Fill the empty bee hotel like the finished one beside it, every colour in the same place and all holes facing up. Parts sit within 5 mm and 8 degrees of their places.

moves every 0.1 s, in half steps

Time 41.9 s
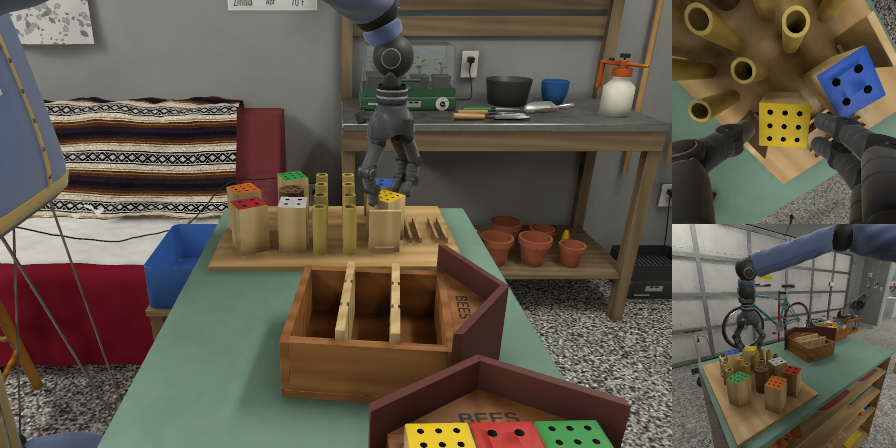C522 R527588516500600500569500573068t500454677i515544678m485544678e468462430

R497510500500500500500
hold
R497498503
hold
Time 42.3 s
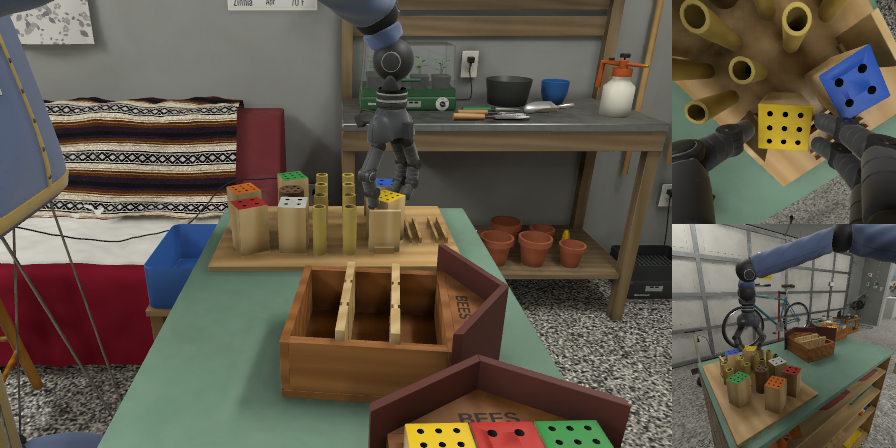C522 R527589516500600500569500573068t500454677i515544678m485544678e468463430

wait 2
Rt500504500i500496500m500496500
Rt500505500i500495500m500495500
Rt500505500m500495500
Rt500505500i500495500m500495500
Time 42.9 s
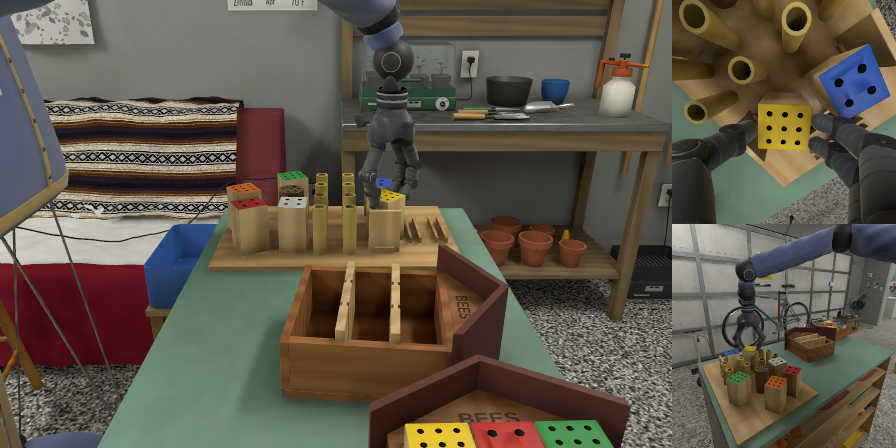C522 R527589516500600500569500573060t500458677i515541678m485541678e468463430

Rt500505499
Rt500517496i500487498m500487498
Rt500529491i500478495m500478494
Rt500531490i500476494m500476494
Rm500476494
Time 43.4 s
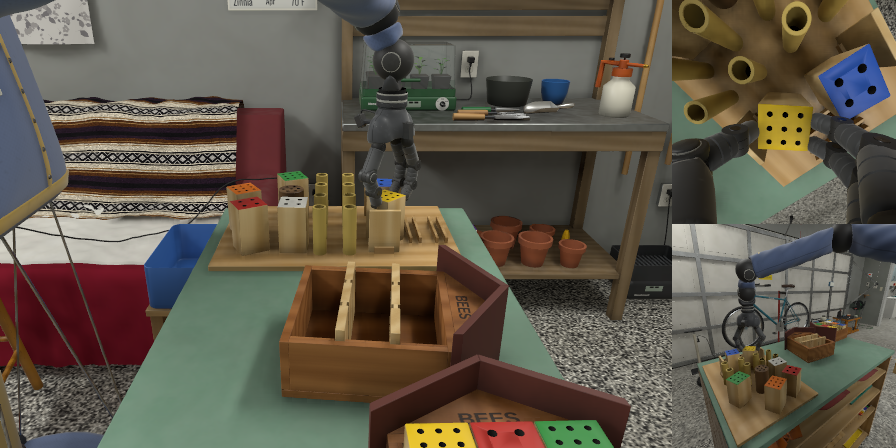C522 R527589516500600500569500573054t500461676i515538678m485538678e468463430

R497488500t500528492i500478495m500478495e498494509
R497474500t500526493i500479495m500479495
R497452503t500524493i500480495m500480495
R497432503t500524494i500481496m500481496
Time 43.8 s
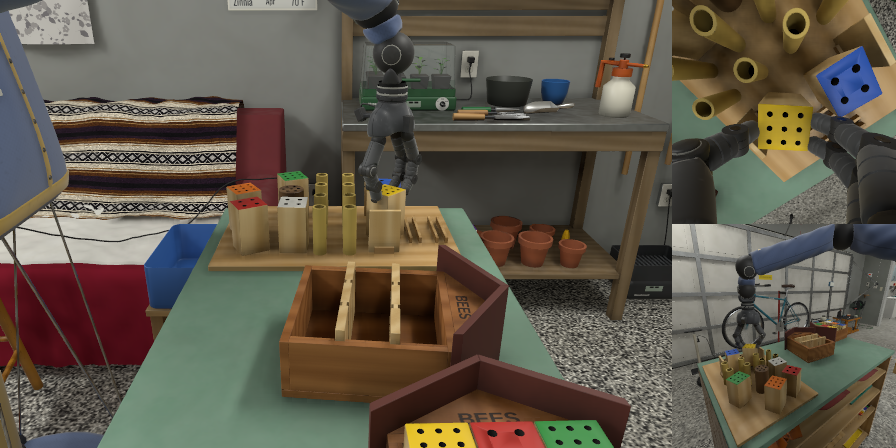C522 R527584516500600500569500573054t500461676i515538678m485538678e467460430

R497412503t500523494i500482496
R497398500e478446508
R498396493m500482496e475442505
R498406480500498500500t500522494e477450494
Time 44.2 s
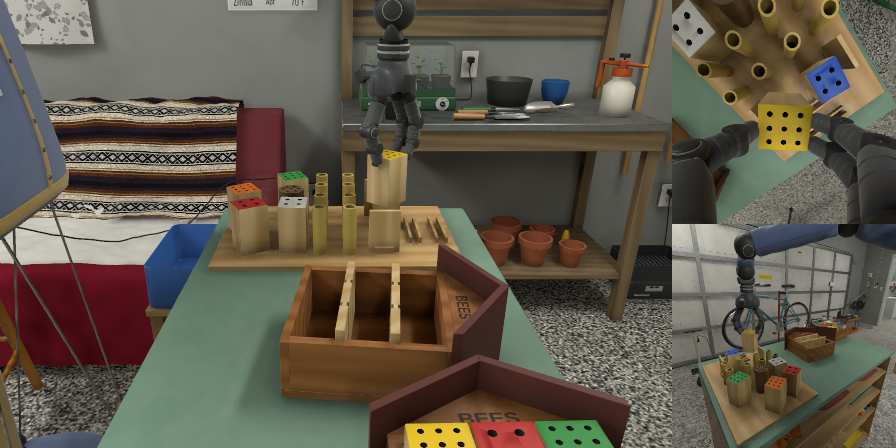C522 R527564515500600500569500573054t500461676i515538678m485538678e462448429

R502438447500492500500e483466465
R505472413499484502500e486480439
R506490396499478502500e488488427
R505494395500474500500e484488426
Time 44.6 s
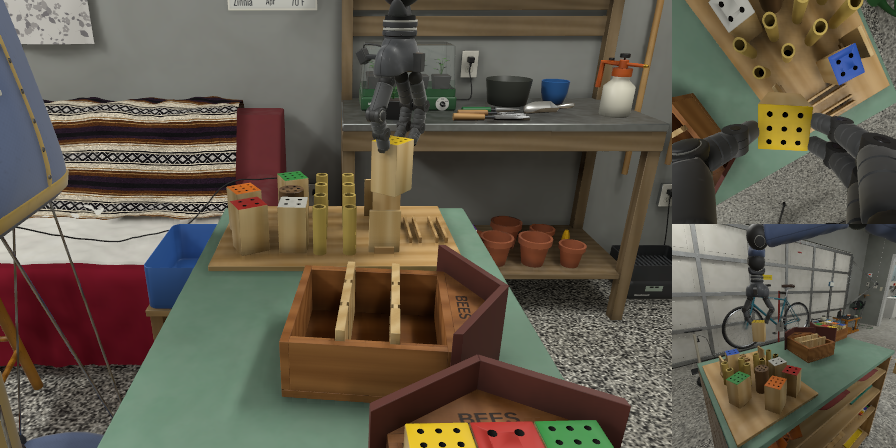C522 R528556501500600500562500578054t500461676i515538678m485538678e458441416

R505496397500474500500e482490428
R504496399500474500500e483492433
R504494399498474499500e480490436
R505496397497472500500e479492441
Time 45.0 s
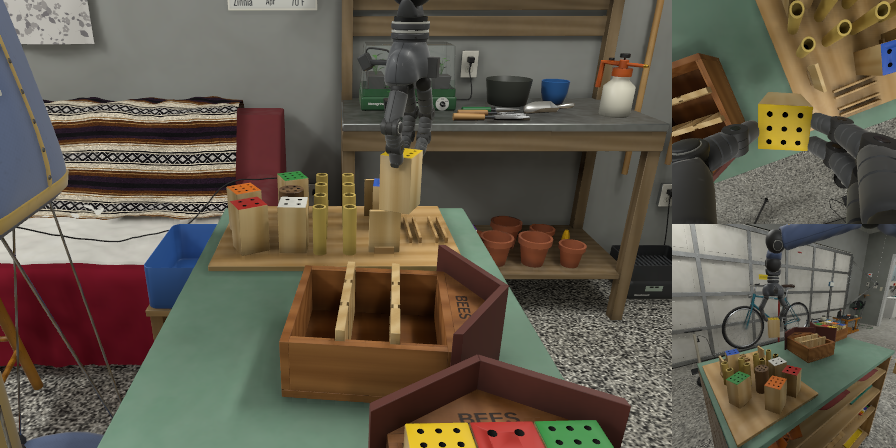C522 R529556478500600501546499589054t500461676i515538678m485538678e453438399

R505498397499472502500e479494441
R505496397500474500500e479500438
R505496397498474499500e485520427
R504498399498474499500
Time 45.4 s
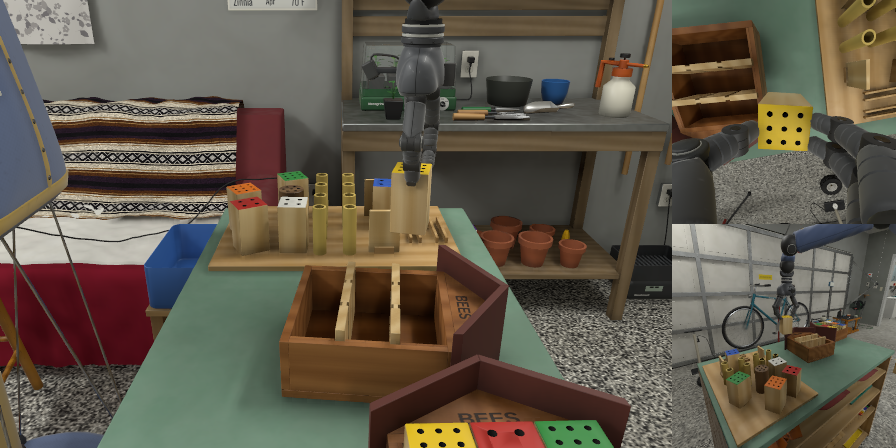C522 R531556452500600501524499597054t500461676i515538678m485538678e447438384

R504504412500480500500
R504508427499486502500
R501516446497492500500
R500524463498496499500
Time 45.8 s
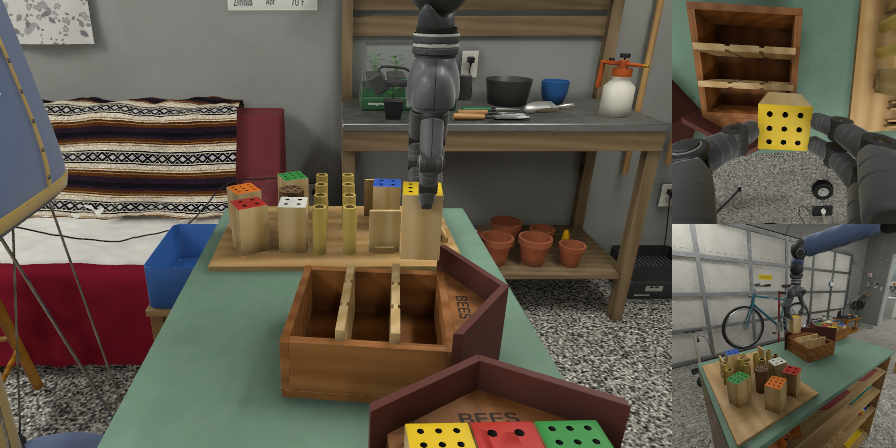C522 R532558435500600501512499599054t500461676i515538678m485538678e444440374

R500526482
R500520494
R497508503e511520499
hold
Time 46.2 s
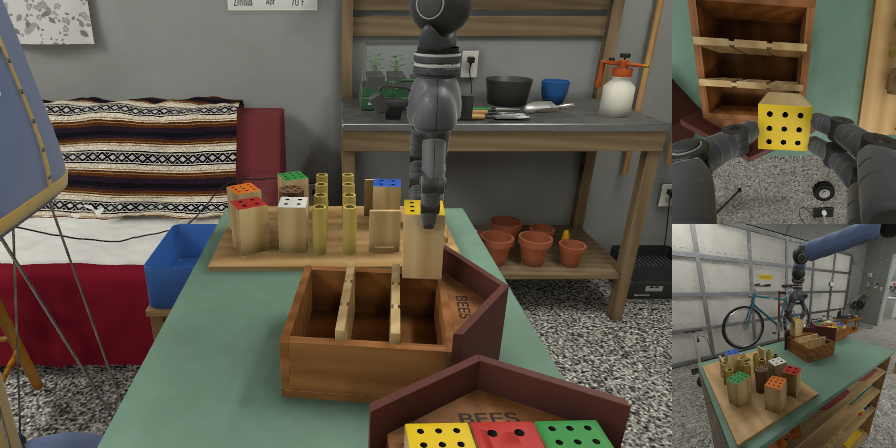C522 R532563432500600500512500599054t500461676i515538678m485538678e445444371

R496496502
hold
hold
R499502502
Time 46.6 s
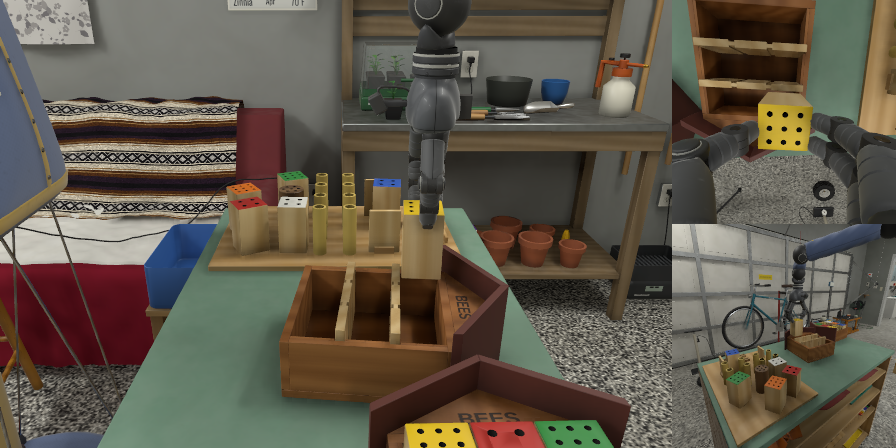C522 R532563432500600500512500599054t500461676i515538678m485538678e445444371

R499506502
R499508502
R496510502
R494512500
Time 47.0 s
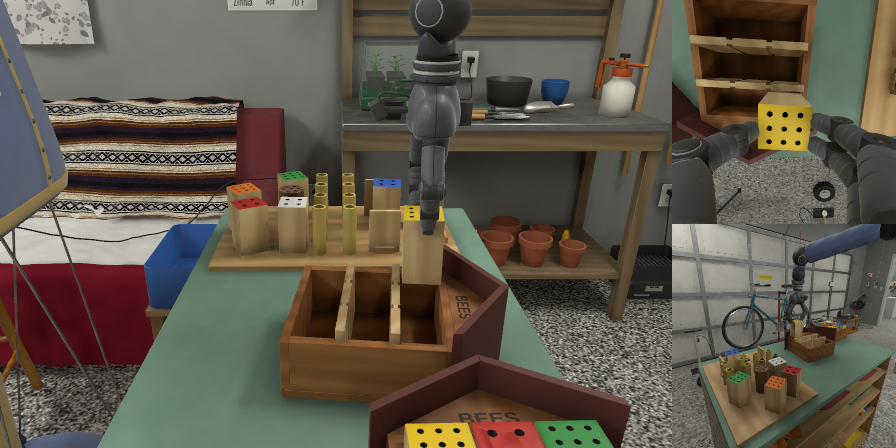C522 R532566432500600500512500599054t500461676i515538678m485538678e445446370

R493514499
R494516500
R496516502
R500522503
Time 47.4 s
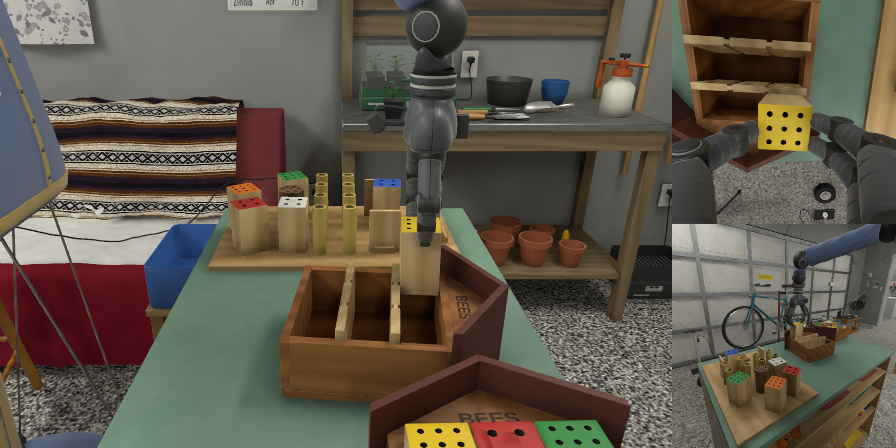C522 R531570432500600500512500599054t500461676i515538678m485538678e446448369

R500530503499498502500e518536500
R502542504e524556494
R502548504e522552495
R499548502e518540500
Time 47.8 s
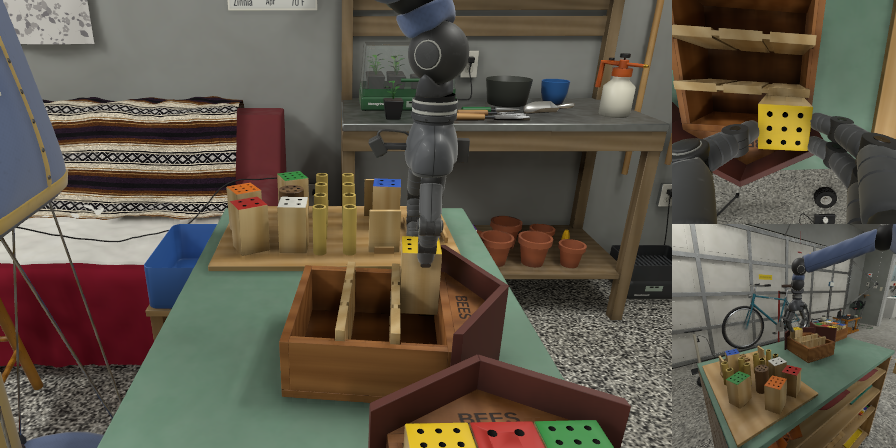C522 R532580432499600500511500599054t500461676i515538678m485538678e450457369

R497542503e514532502
R497532503e512526502
R496520502e509520502
R497506503e504512501
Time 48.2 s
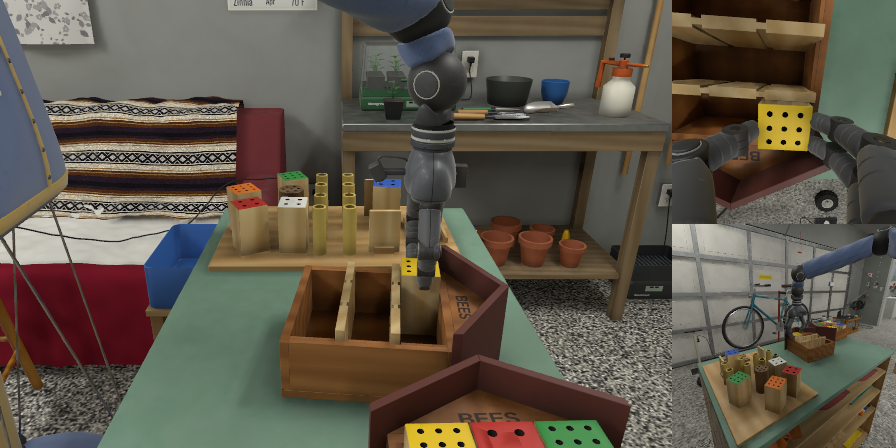C522 R532587432499600500511500599054t500461676i515538678m485538678e452461369

Re504510501
R499496502
R499496502502500501500
hold
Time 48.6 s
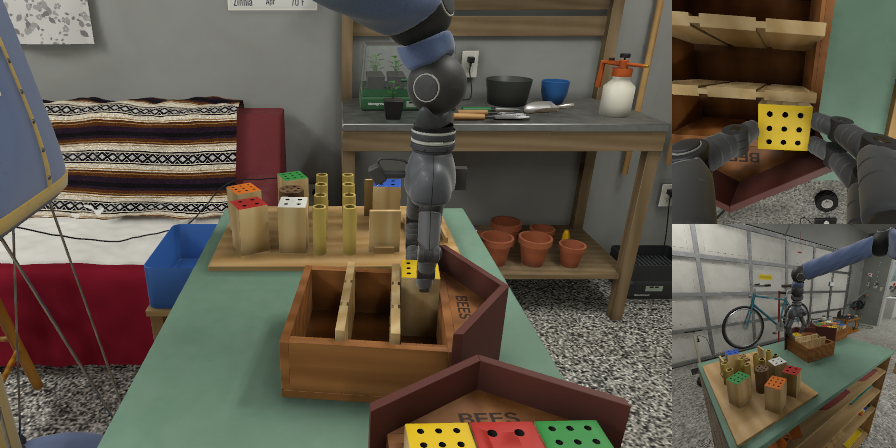C522 R532588432499600500511500599054t500461676i515538678m485538678e452462368

hold
R497496503t500517496i500486497m500486497
Rt500506499i500495499m500495499
Rt500499500i500501500m500501500
Rt500498500i500502500m500502500
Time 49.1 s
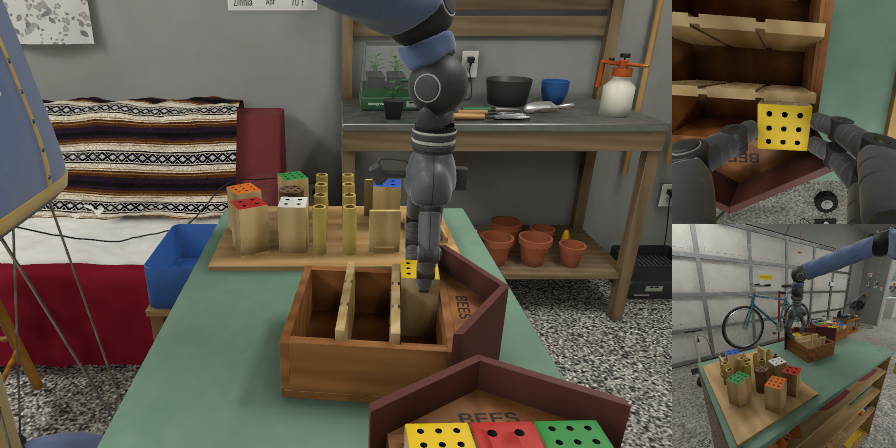C522 R532588432499600500511500599056t500460676i515538678m485538678e452462368

Rt500498500i500503500m500503500
Rt500498500i500504500m500504500
Rt500498500i500503500
hold
hold
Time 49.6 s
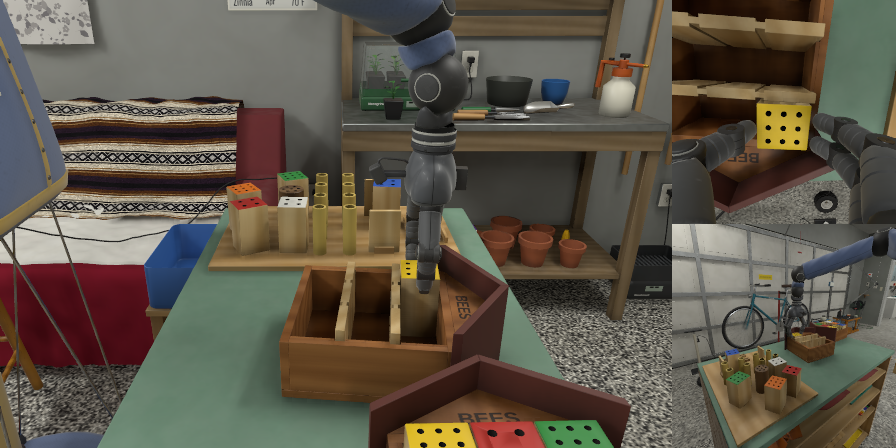C522 R532588432499600501511500599064t500456676i515543678m485543678e452462368

R499486502
R497472503
R495452512
R494438526t500499500i500501500e496466520
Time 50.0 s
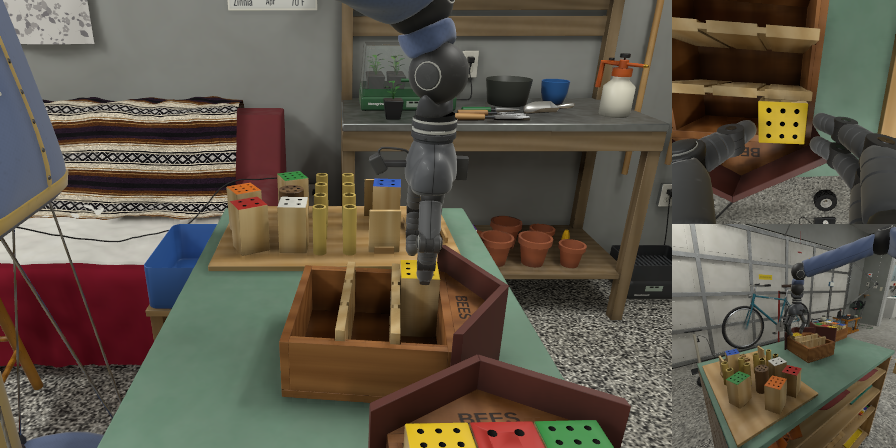C522 R532583433499600501511499599064t500456676i515543678m485543678e451459368

R490444559498498499500
R487460591498496499500
R485480608499496502500
R486492611499496502500e530500570
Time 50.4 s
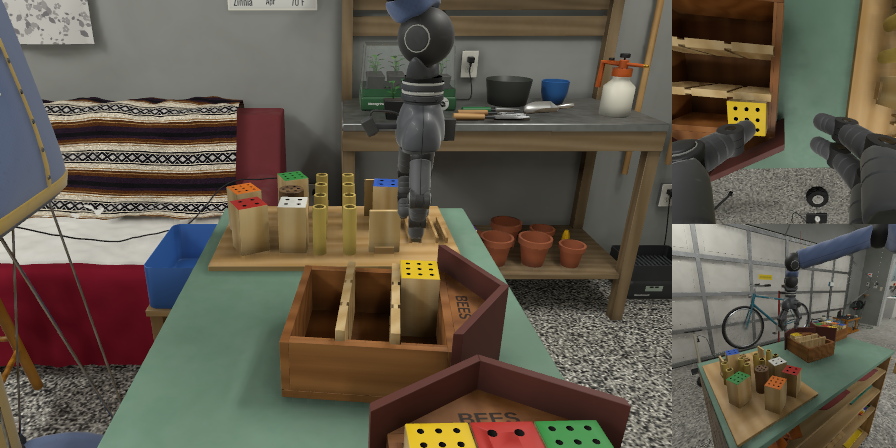C522 R530574450499600500509500600065t500455676i515543678m485543678e454454379

R486498611500494500500e529502571
R483498611500494500500e526504572
R483496611500494500500e526506574
R483496611501494498500e525506576
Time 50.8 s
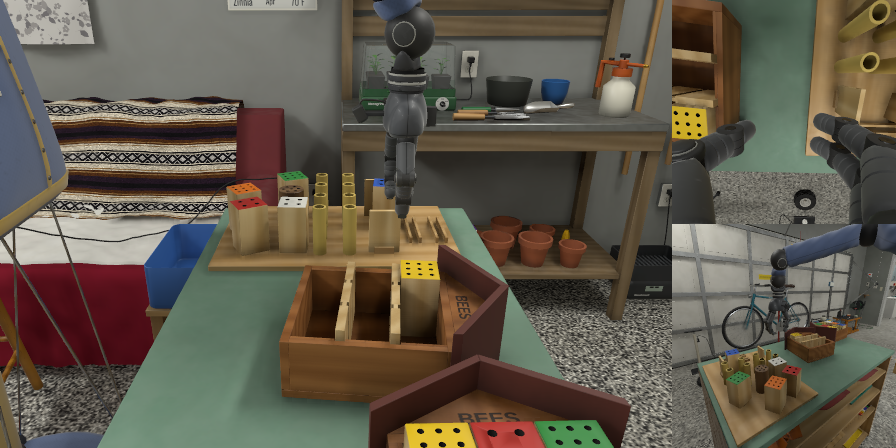C522 R527574474499600499505501600065t500455676i515543678m485543678e459453395

R484500612501496498500e524510577
R484506609500496500500e523516579
R487516593500496500500e520520569
R489524572e518524554
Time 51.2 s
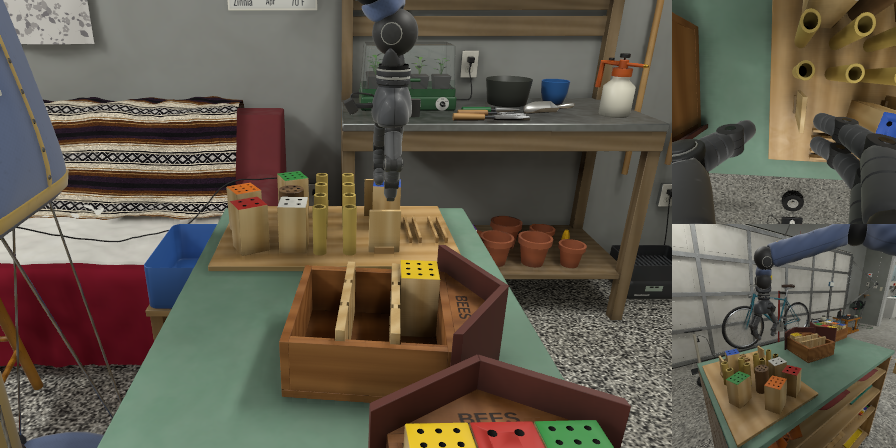C522 R524576496499600499501501600066t500455676i515543678m485543678e464455412

R492524543
R495522519
R496512505
hold
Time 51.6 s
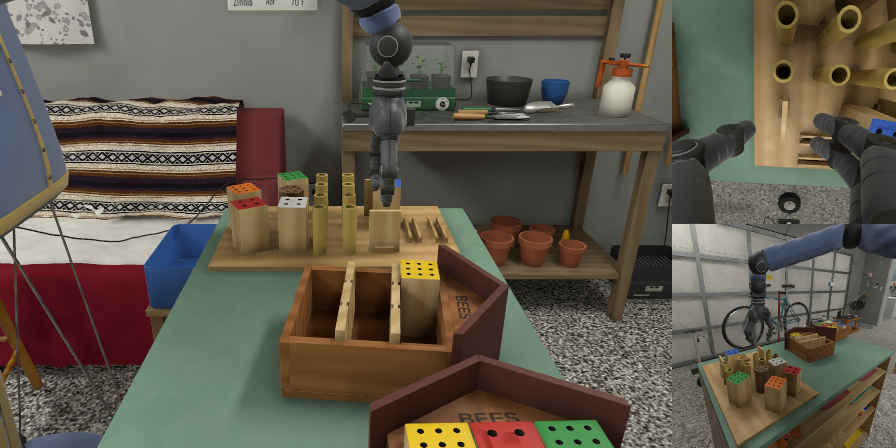C522 R524581502499600499501501600066t500455676i515543678m485543678e466458416

hold
Rt500504500i500496500m500496500
Rt500512500i500488500m500488500
Rt500512500i500488500m500488500
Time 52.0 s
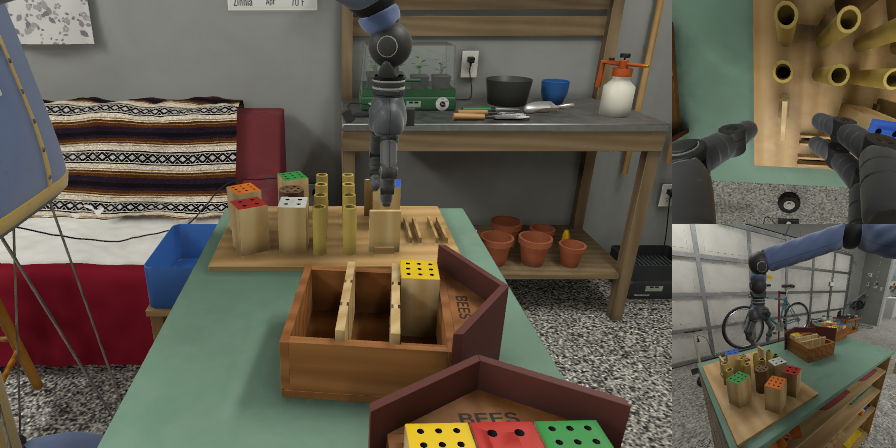C522 R524581502499600500501500600061t500457676i515541678m485541678e466458416

Rt500512500i500488500m500488500
Rt500512500i500488500m500488500
Rt500508500i500493500m500493500
Rt500508498i500494498m500494498
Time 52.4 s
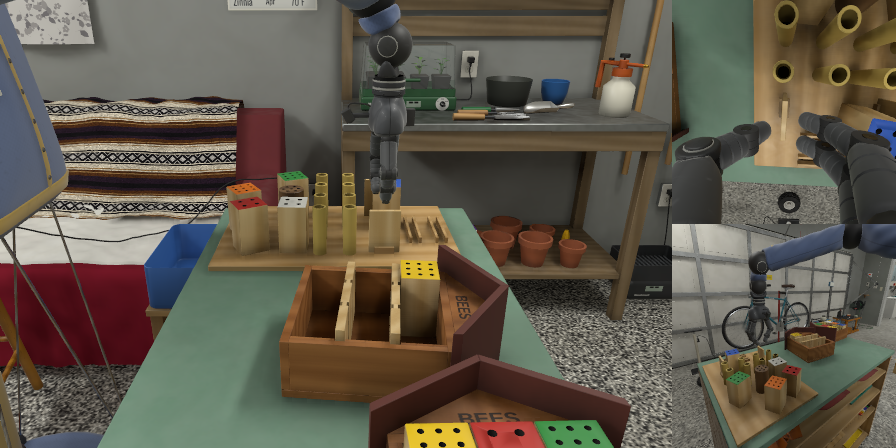C522 R524581502499600500501500600028t500475676i515525678m485525678e466458416

Rt500502500i500497500m500497500
Rt500506498i500495499m500495499
Rt500516494i500487496m500487496
Rt500500501i500500501m500499500
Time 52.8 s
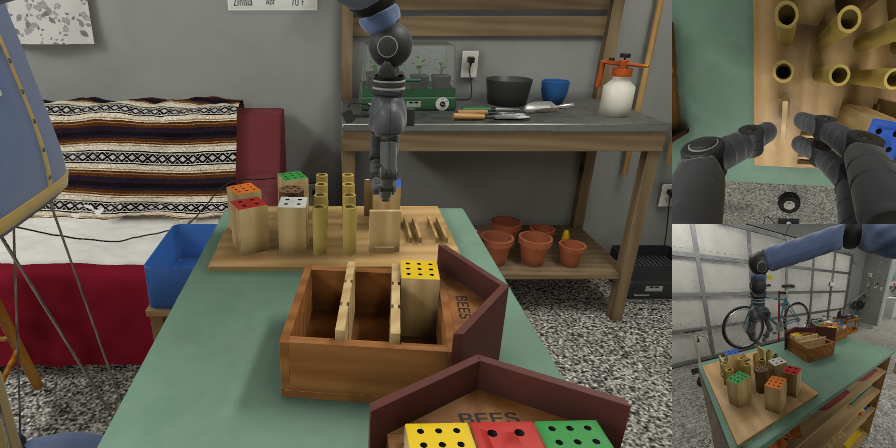C522 R524581502499600500501500600012t500484674i515518676m485518676e466458416

Rt500507498i500494498m500493498
Rt500492504i500505503m500505503
R499504502
R499512502i500504502
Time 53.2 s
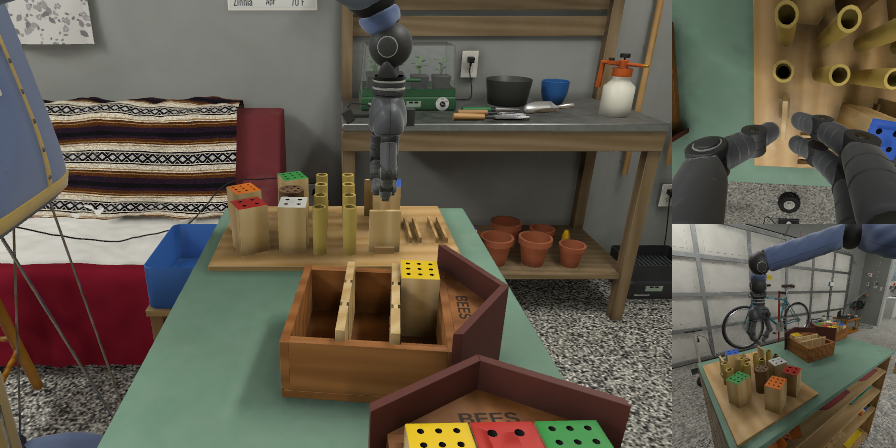C522 R524581502499600500501500600015t500481676i515519678m485518678e466458416

R497522503
R497530503
R499536502
R499534502
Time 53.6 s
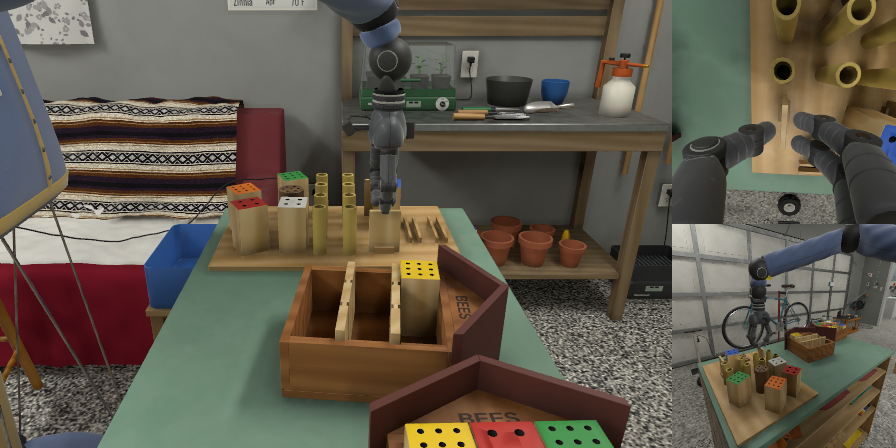C522 R524588502499600499501501600018t500479677i515520678m485520678e467463416

R497524503
R496514502
hold
R499500502
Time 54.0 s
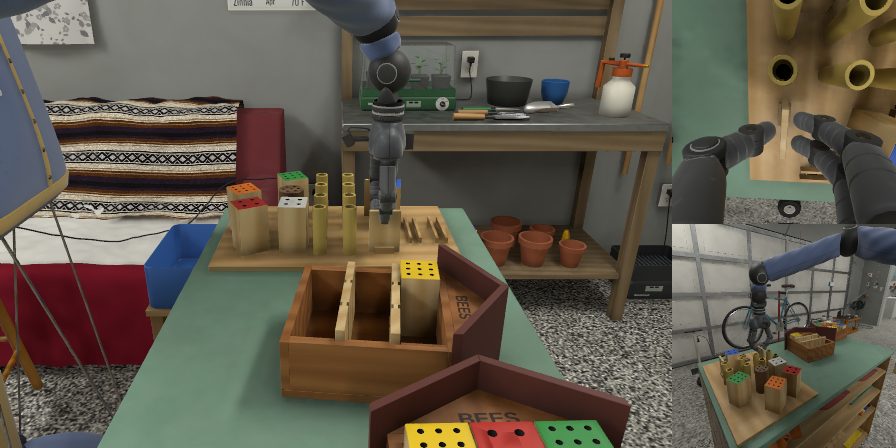C522 R524592502499600500501501600018t500479677i515520678m485520678e468465416

hold
hold
Rt500504500i500496500m500495500
Rt500505500i500495500
Rt500505500i500495500m500494500
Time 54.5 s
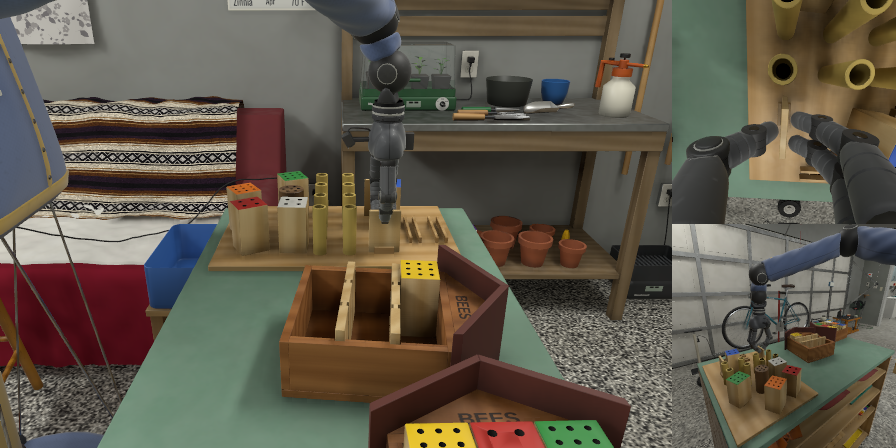C522 R524592502499600500501500600011t500483677i515516678m485516678e468466416

Rt500505500i500495500m500494500
Rt500505500i500495500m500494500
Rt500501500i500494500m500494500
Rt500506497i500495498m500495498
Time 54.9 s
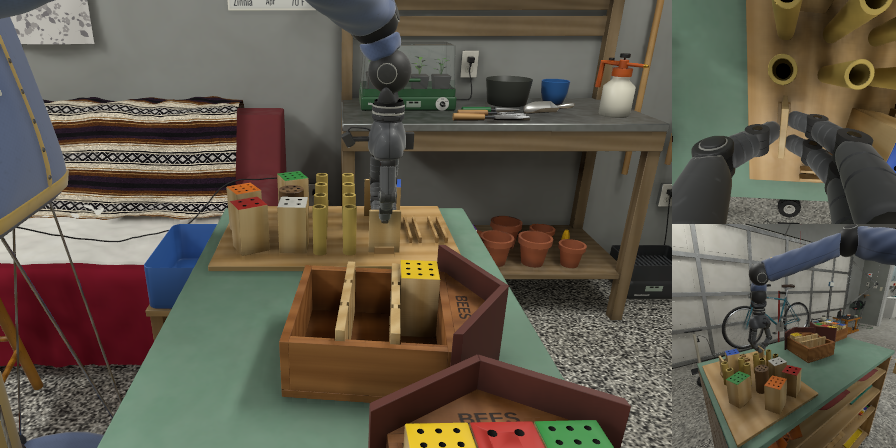C522 R524592502499600500501500600005t500484677i515512679m485511679e468466416

Rt500519491i500487494m500486493
Rt500530483i500480489m500479488
Rt500531482i500477488m500476487
R496494502t500531482
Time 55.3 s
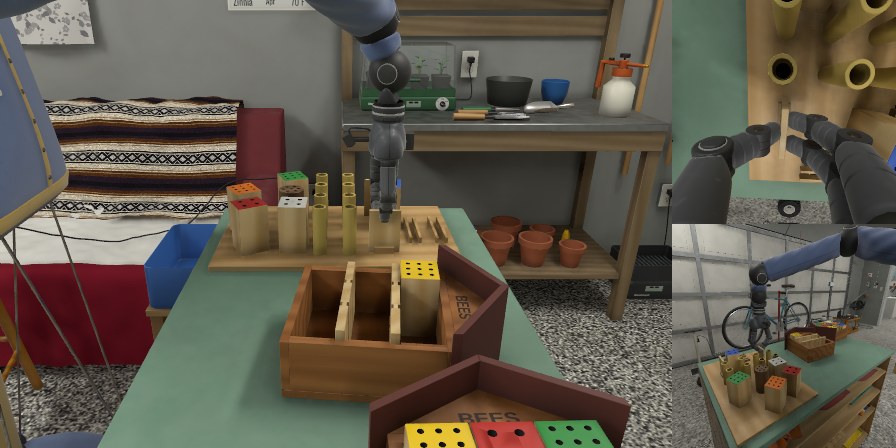C522 R524592502499600500501500600001t500487676i515511678m485511678e468466416

R496486502e497492503
R499474502t500530483e495484503
R497452500e492476501
R497432497e488468495
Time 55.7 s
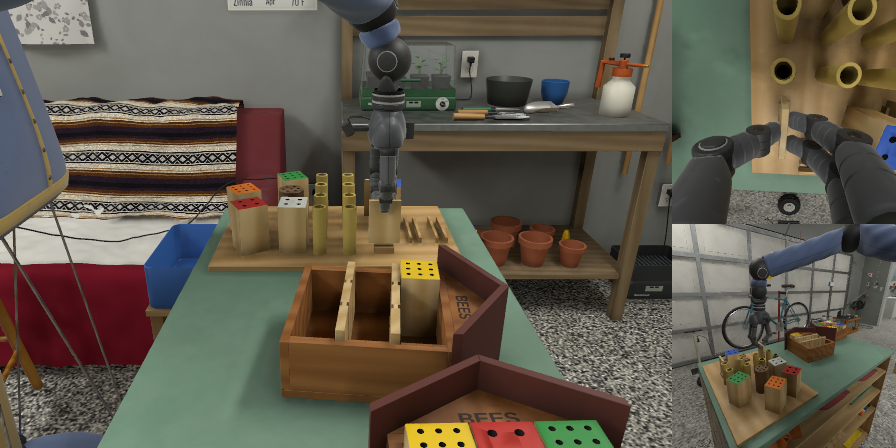C522 R524587502499600500501500600001t500487676i515511678m485511678e467462416

R496412489e482456487
R495406475500502503500e478452476
R491412448500504503500e475456455
R489430426500504503500e472464437
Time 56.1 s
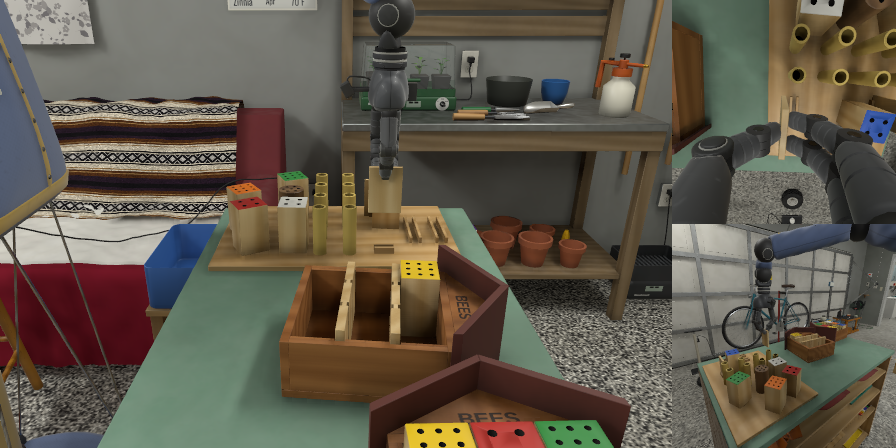C522 R523568495499600500503500600001t500487676i515511678m485511678e462451409

R485458409502504504500e473480423
R484478401502504504500e474490418
R485490396499504504500
R484494398499504504500
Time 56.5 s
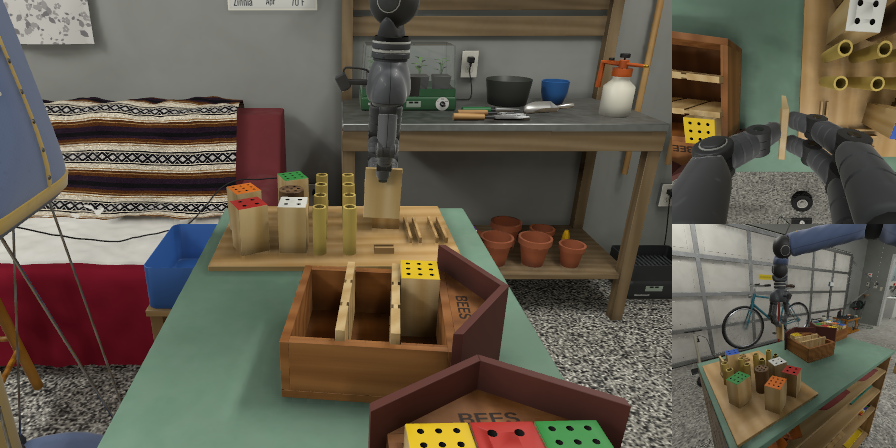C522 R520562471496600502506499600001t500487676i515511678m485511678e455447390

R484498398500504503500
R484498395500504503500e469506419
R484496395500504503500e466504425
R484496398500504503500e464504428
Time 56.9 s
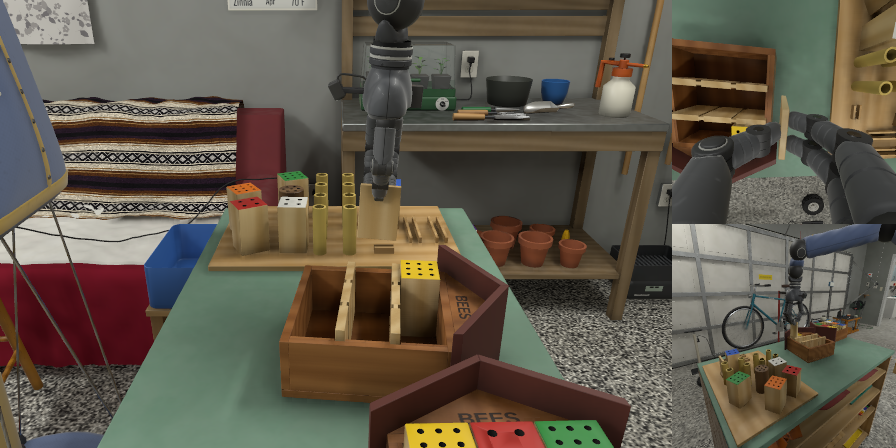C522 R516562448495600503509498600001t500487676i515511678m485511678e447447371

R484500403500504503500e466508435
R485502412500504503500e469510443
R489502429
R491506445499500502500
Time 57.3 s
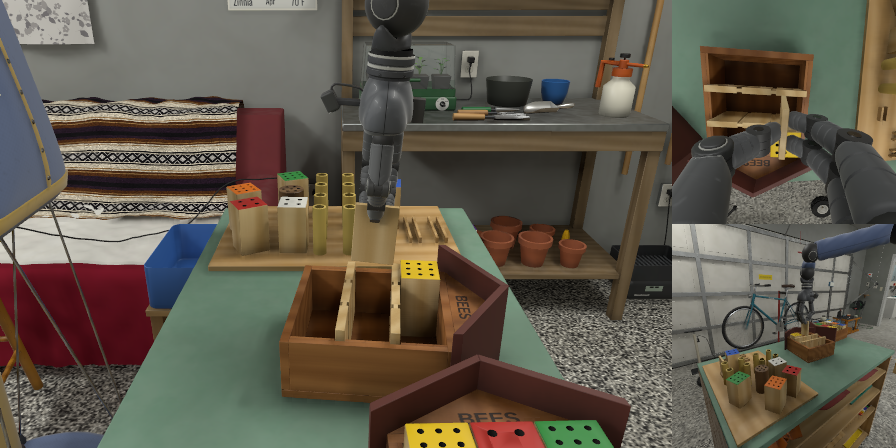C522 R514563430493600504511497599001t500487676i515511678m485511678e439449358

R493512471
R495516491
R497510500
hold
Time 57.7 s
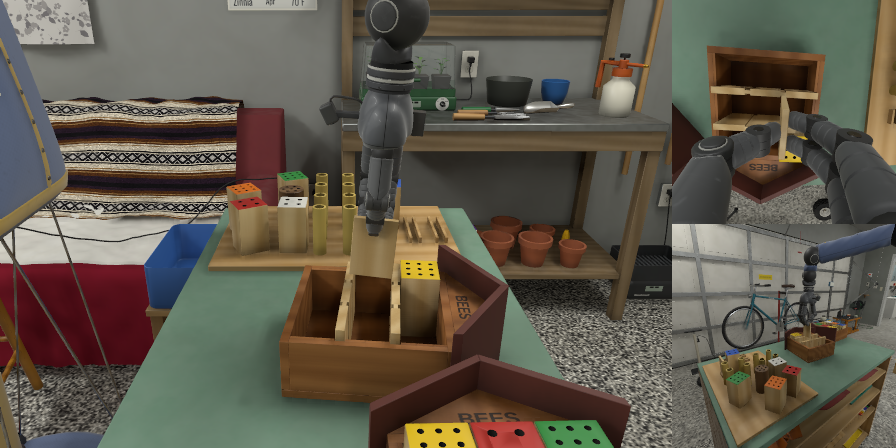C522 R513567427493600503511497599001t500487676i515511678m485511678e438451355

R497496503
hold
R497498503
R499502502500498500500
R500506503
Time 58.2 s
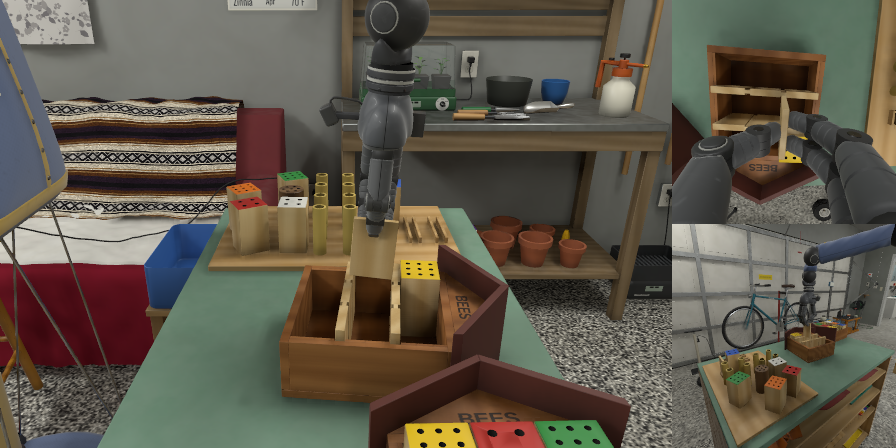C522 R513567427493600503510497599001t500487676i515511678m485511678e438451355

R500506503500498500500
R497502503500498500500
R497502503
R497502503
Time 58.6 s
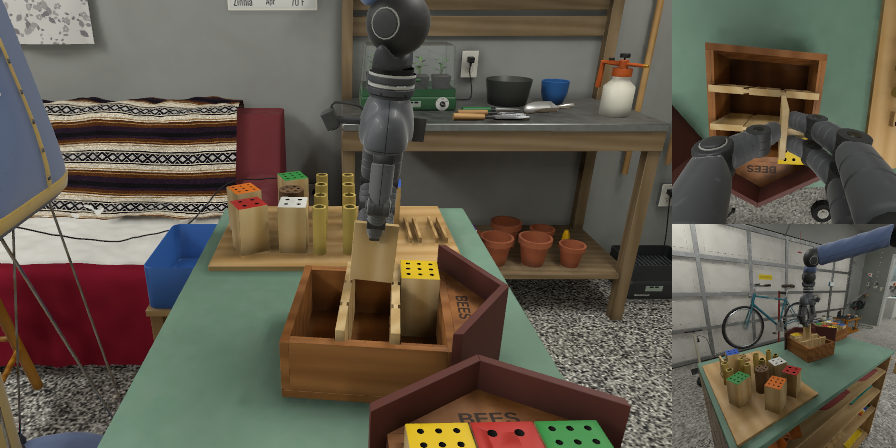C522 R514569427492600503509497600001t500487676i515511678m485511678e439452355

R499504502
R502504501
R499496502
R499496502
